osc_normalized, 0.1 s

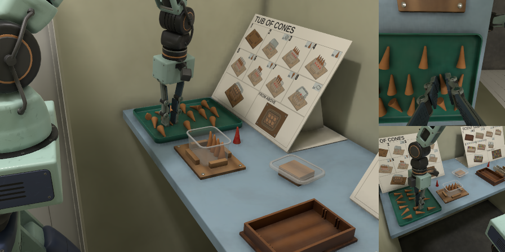R 394 328 27, -5 13 -99, -94 -35 0, 18. Camera 128 -667 476, 28 86 -42, 95 -31 0

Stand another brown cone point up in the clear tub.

[0.000, 0.000, -0.002, 0.000, 0.000, 0.000, 0.87]
